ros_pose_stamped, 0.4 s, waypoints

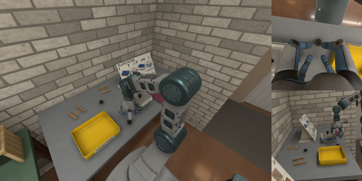R 350 -165 103, 1 0 -100, 60 80 0, 48, tips 0 -34 157, 33 0 157, 0 33 157, -33 0 157. Base. Camera 1 106 705, 55 -51 -66, -69 -73 0
pose: {position: {x: 0.3496, y: -0.1651, z: 0.1031}, orientation: {x: 0.314, y: 0.949, z: 0.000, w: 0.004}}
gripper: {position: 0.0483}
thumb: {thumb_x: 0.0000, thumb_y: -0.0340, thumb_z: 0.1570}
index: {index_x: 0.0331, index_y: 0.0000, index_z: 0.1569}
middle: {middle_x: 0.0000, middle_y: 0.0333, middle_z: 0.1570}
ring: {ring_x: -0.0334, ring_y: 0.0000, ring_z: 0.1570}
base: {forward: 0.0000, left: 0.0000, turn_left: 0.000}

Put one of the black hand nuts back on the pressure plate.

pose: {position: {x: 0.3466, y: -0.1570, z: 0.0689}, orientation: {x: 0.188, y: 0.982, z: 0.000, w: 0.002}}
index: {index_x: 0.0330, index_y: 0.0000, index_z: 0.1570}
ring: {ring_x: -0.0334, ring_y: 0.0000, ring_z: 0.1565}
base: {forward: -0.0001, left: 0.0000, turn_left: 0.000}
